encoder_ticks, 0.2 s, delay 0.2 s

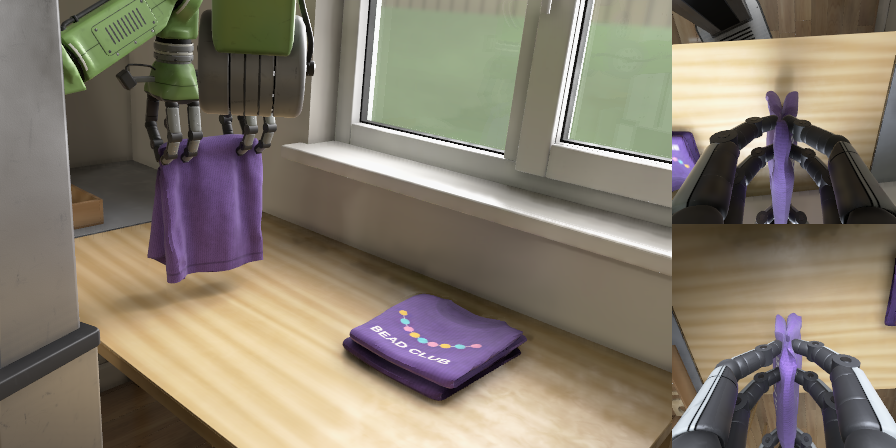R joints -33 15 56 43 125 144 -91, 515 90 262, 2 5 -100, -39 -92 -5, 5, tips 17 -7 146, 18 14 146, -18 11 147, -18 -8 146. L joints -13 -47 90 76 103 163 5, 383 145 261, 2 5 -100, 39 92 6, 1, tips 19 5 146, 18 -12 146, -18 -10 146, -18 9 146. Torso joints 805. Base. Camera -444 -533 513, 86 39 -32, 43 -90 7
1676,2216,2681,2538,3471,3684,1017,5,17,-7,146,18,14,146,-18,11,147,-18,-8,146,1902,1509,3075,2909,3218,3903,2100,1,19,5,146,18,-12,146,-18,-10,146,-18,9,146,805,0,0,2048

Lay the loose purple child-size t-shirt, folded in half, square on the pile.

1685,2208,2696,2542,3466,3696,1016,0,18,22,127,18,-27,119,-18,-32,117,-18,32,116,1893,1507,3102,2887,3206,3906,2088,0,18,-24,126,18,28,118,-18,32,116,-18,-31,117,805,0,0,2048
